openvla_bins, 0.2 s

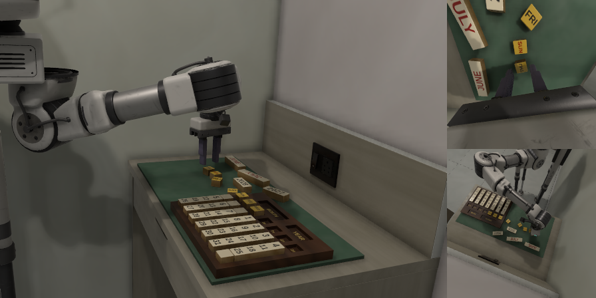R -40 28 1268, -5 96 28, -77 14 -62, 34. Camera 437, 5 -96 -28

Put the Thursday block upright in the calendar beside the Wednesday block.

127 136 131 128 128 128 79
